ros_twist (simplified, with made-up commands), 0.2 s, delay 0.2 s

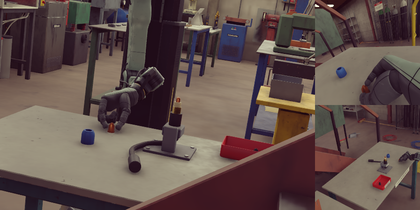R 646 207 23, 70 34 -63, 44 -90 0, 11, tips 19 35 149, 21 77 150, 8 53 89, -14 49 80. Camera 2093 900 458, -91 -35 -21, -38 92 13

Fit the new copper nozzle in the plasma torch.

twist: {linear: {x: 0.000, y: 0.000, z: 0.000}, angular: {x: 0.00, y: 0.00, z: 0.00}}
gripper: {position: 0.003}
thumb: {thumb_x: 0.000, thumb_y: -0.009, thumb_z: 0.001}
index: {index_x: -0.002, index_y: 0.002, index_z: 0.001}
middle: {middle_x: 0.000, middle_y: 0.000, middle_z: 0.000}
ring: {ring_x: 0.000, ring_y: 0.000, ring_z: 0.000}
